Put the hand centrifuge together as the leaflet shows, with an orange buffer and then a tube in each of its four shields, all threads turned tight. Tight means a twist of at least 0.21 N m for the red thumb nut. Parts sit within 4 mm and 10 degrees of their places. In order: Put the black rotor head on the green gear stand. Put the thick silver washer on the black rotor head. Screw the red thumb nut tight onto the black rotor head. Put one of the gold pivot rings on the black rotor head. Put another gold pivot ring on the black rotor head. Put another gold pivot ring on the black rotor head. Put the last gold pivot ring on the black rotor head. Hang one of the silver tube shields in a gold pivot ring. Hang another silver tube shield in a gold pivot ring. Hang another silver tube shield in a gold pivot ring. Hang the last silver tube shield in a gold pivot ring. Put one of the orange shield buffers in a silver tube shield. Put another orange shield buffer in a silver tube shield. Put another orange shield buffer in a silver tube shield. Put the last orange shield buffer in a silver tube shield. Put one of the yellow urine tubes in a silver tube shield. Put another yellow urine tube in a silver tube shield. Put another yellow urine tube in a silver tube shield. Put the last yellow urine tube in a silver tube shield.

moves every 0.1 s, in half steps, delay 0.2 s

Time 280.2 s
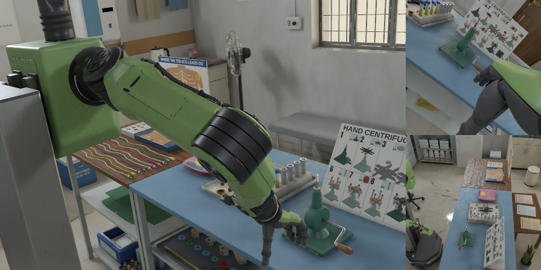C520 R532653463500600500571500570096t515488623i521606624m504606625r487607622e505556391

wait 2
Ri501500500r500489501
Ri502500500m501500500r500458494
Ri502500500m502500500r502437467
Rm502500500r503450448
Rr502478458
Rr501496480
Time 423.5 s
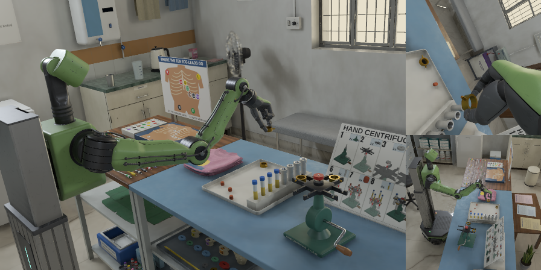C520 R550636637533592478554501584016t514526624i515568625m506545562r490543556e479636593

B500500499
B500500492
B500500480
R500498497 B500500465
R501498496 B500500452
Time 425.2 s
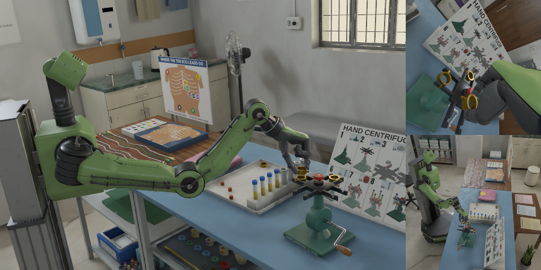C520 R559636532517592464590501544016t514526624i515568625m506545562r490543556e475636529

R502500504
hold
R500498500
R499498499
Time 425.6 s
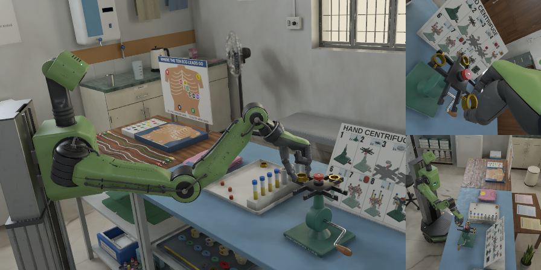C520 R558636526516592463591500541016t514526624i515568625m506545562r490543556e474636528

hold
hold
R502522507501502501500
R502546510
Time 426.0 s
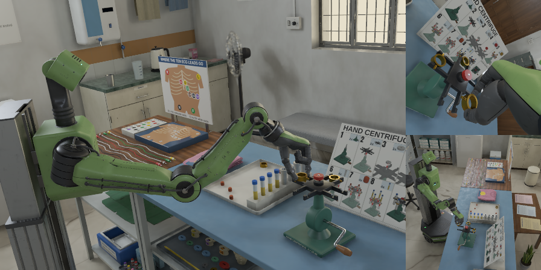C520 R558635526516592463591500541016t514526624i515568625m506545562r490543556e474636528

R503554508501502501500
R502546504501502501500
R501534501
R499528501500502500500t500509498i501491498
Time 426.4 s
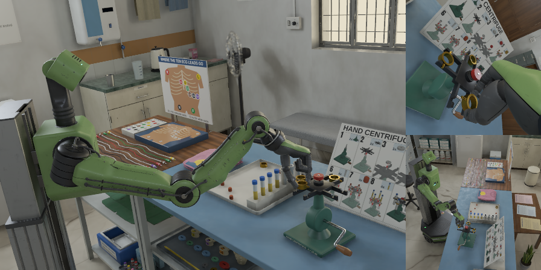C520 R559645528515592464592501540016t514526624i515568625m506545562r490543556e472641528

R500522500t500503499i501497499
R500518500t500499500i500501500
R500510500t500498500i500502500
Rt500497500i500503500
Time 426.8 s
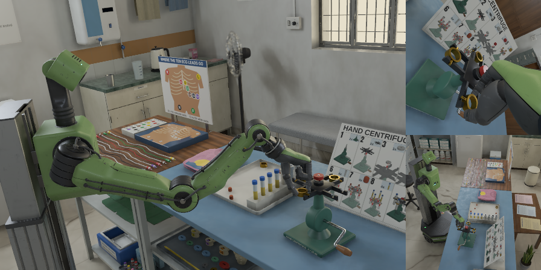C520 R559650528514592465592501539018t514525624i515569625m506545562r490543556e471645528

Rt500496500i500504500
Rm500499502r500499502
Rt501498500m500498506r500499505
Rm500498507r500498506
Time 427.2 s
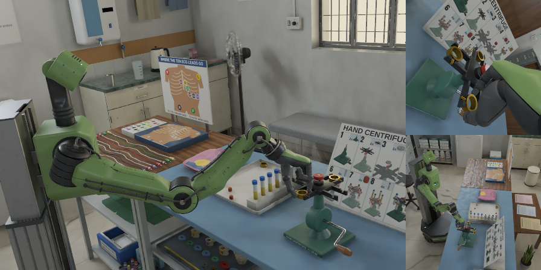C520 R559650528514592465592501539023t514521624i515572625m506545562r490543556e471645528

R500496500i500501500m500500506r500499505
R500478500500500500500m500500505r500499505
R500458497503502500500m500500504
R501448482507514501500m500500502
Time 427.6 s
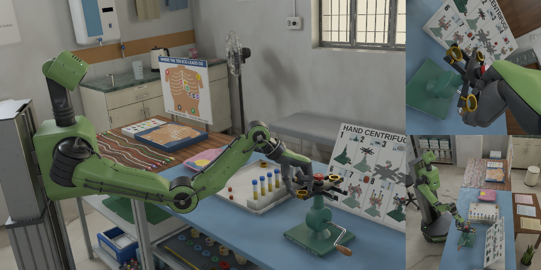C520 R559649528514592465592501539024t515520624i515574626m506544571r490541563e471644528

R501450460516528503500m500500502r500500501
R502452435526544504500
R502454421531556504500r500500501
R502454415534560501500
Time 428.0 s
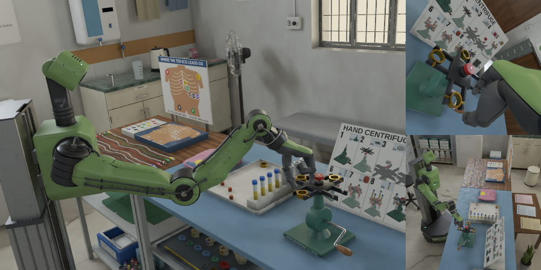C520 R559639521507596473597499522024t515520624i515574626m506543574r490541565e474635524

R499458421533556500500
R498466436525544499500
R498478455517530499500
R499490477508516500500
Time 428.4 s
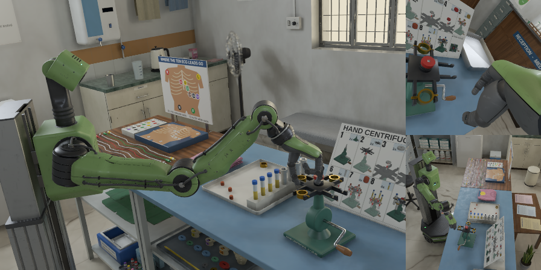C520 R559631507500600492599499487024t515520624i515574626m506543574r490541566e475626517

hold
R497500500
hold
hold
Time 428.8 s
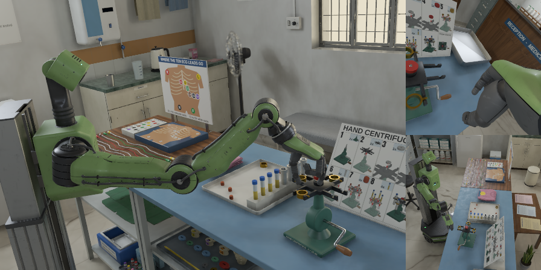C520 R559629503499600498597500477024t515520624i515574626m506543574r490541566e475622514

hold
B500500505
B500500513
R501500501 B500500524
R502500504 B500500535
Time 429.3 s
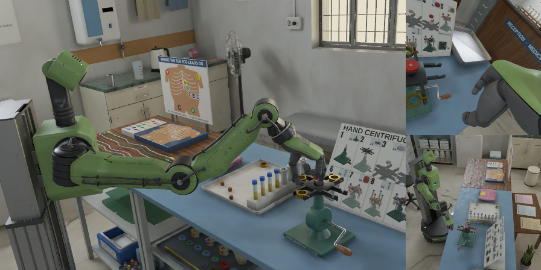C520 R559629504499600498597500478024t515520624i515574626m506543574r490541566e476622515

B500500544
B500500553
R500500503 B500500560
B500500567
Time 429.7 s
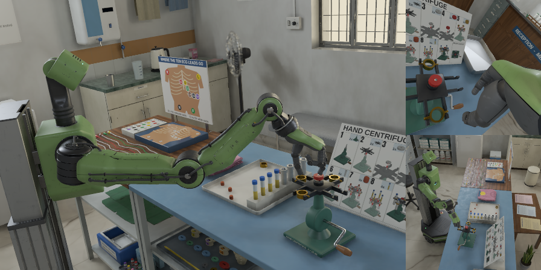C520 R564629521500600498599500486024t515520624i515574626m506543574r490541566e480622524

B500500573
R500498503500500500500 B500500579
B500500582
B500500584
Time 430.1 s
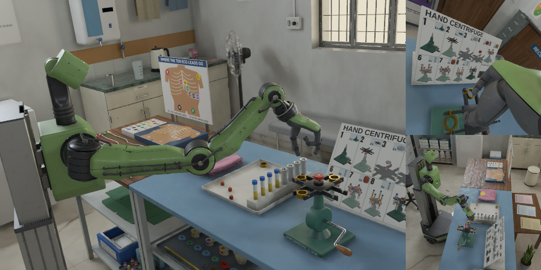C520 R569629564500600498600500508024t515520624i515574626m506543574r490541566e487622553

B500500586
B500500587
R499500501 B500500585
B500500582
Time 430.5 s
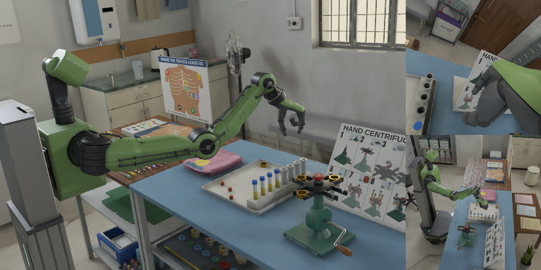C520 R566629607500600498596500528024t515520624i515574626m506543574r490541566e488622575

B500500578
B500500574
B500500568
B500500560
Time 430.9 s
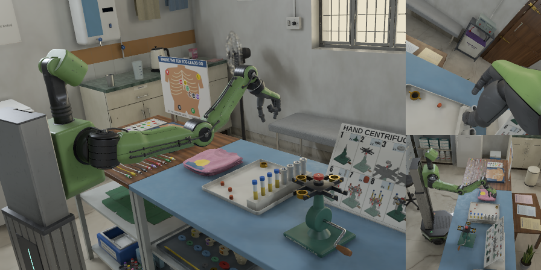C520 R551629652501600498587500550024t515520624i515574626m506543574r490541566e483622602

R500500497 B500500552
B500500544
R501498499 B500500535
B500500525
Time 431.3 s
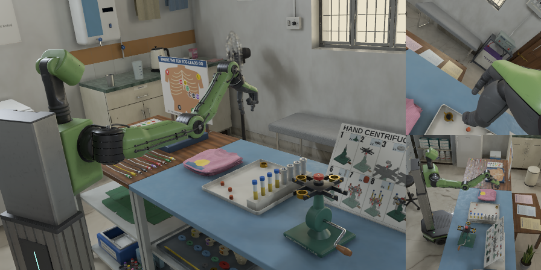C520 R531630686501600498575500566024t515520624i515574626m506543574r490541566e474622625

R501498499 B500500514
R503500497
R503500497
hold
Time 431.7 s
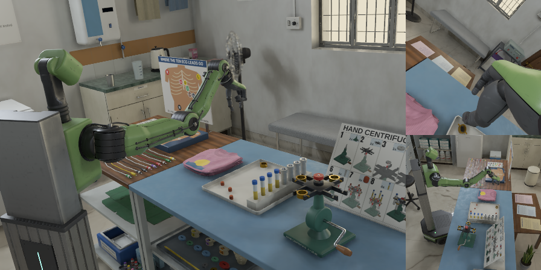C520 R524629696501600498571500570024t515520624i515574626m506543574r490541566e471622631

hold
hold
R510520492503510503500
R523544483506524505500
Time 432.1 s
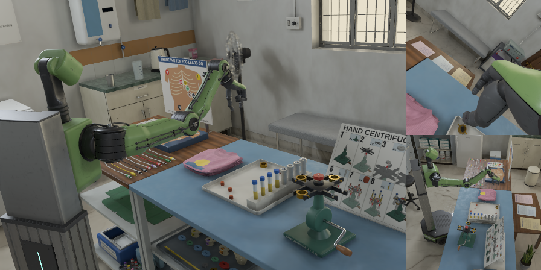C520 R524629695501600498571500570024t515520624i515574626m506543574r490541566e471622630

R540576474510538509500
R549594466513548512500
R553606459516554512500
R552608455517556508500
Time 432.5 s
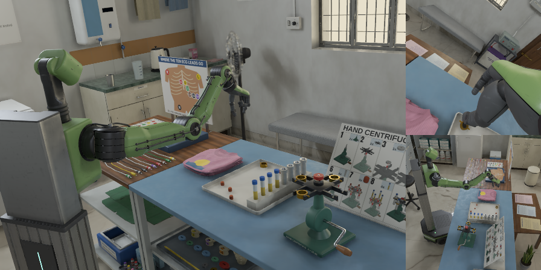C520 R530640692497600504583501555024t515520624i515574626m506543574r490541566e474632626

R550608454520554505500
R549608452521552503500
R546604450521548500500
R539598451521542498500
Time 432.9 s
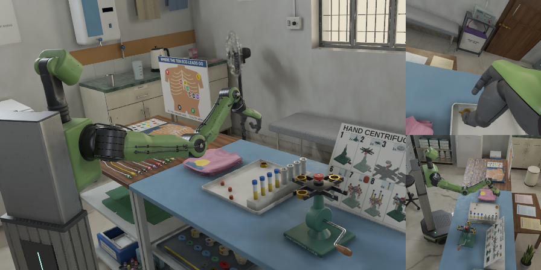C520 R540662683495598518598501520024t515520624i515574626m506543574r490541566e476647615

R529576462518532498500
R520552472514522499500
R509524487507512498500
R503510494
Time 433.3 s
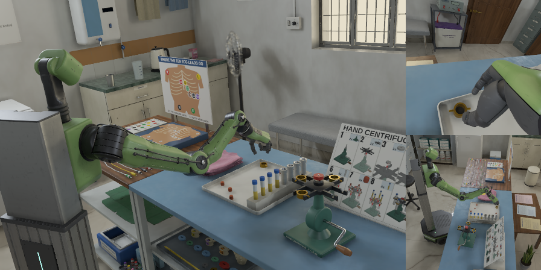C520 R547679676502595531600500495024t515520624i515574626m506543574r490541566e476656607

hold
hold
hold
hold
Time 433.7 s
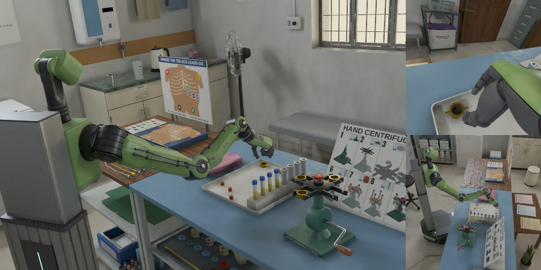C520 R549682674504594534599500490024t515520624i515574626m506543574r490541566e476658605

hold
R497500500
hold
R499500501
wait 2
R501514523493486502500
R503528541487474502500
R503536538487474499500
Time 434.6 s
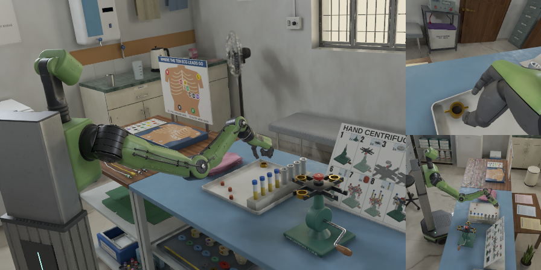C520 R549682674504594534599500490024t515520624i515574626m506543574r490541566e476658605

R501540520490482499500t500504500i500495500
R500538506496490499500t500505500i500494500
R500532500i500494500
R500520500t500504500i500494500
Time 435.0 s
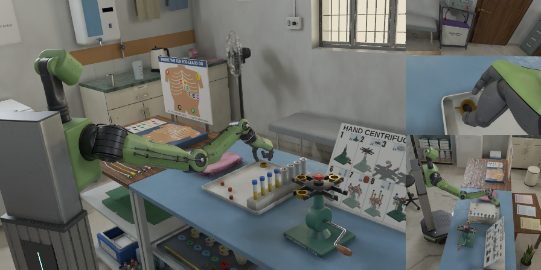C520 R549690681498597526600500507021t515522624i515572626m506543574r490541566e475653612

Rt500499500i500498500
R500502500t501504499i501494498m500500499r500500499
Rt501509498i501490497m500500497r500500497
Rt501512497i502489497
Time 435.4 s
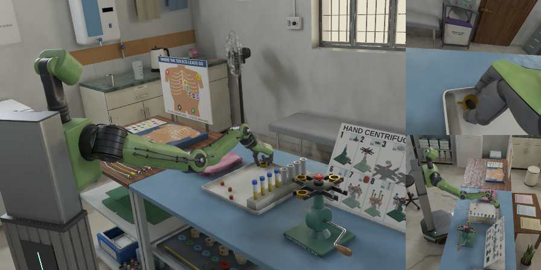C520 R549694681498597526600500507017t515524624i515569626m506543574r490541566e475654611

Ri501490498m500500497r500500497
R500496500m500500497r500500497
R500476500m500500497
R503452494500502500500i501489497m500500497r500500497
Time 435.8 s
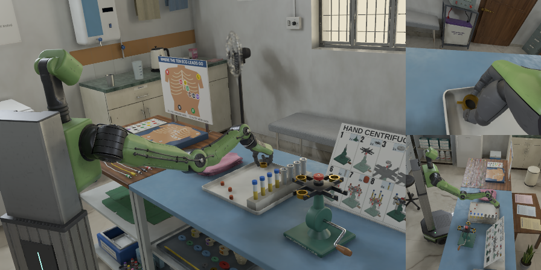C520 R549694681498597526600500507016t515525624i515567625m507543570r490541562e475654611

R513430477497508503500
R526424451494516503500t500510498m500500497r500501497
R540428423493524505500
R549438401492528506500m500500497r500501498
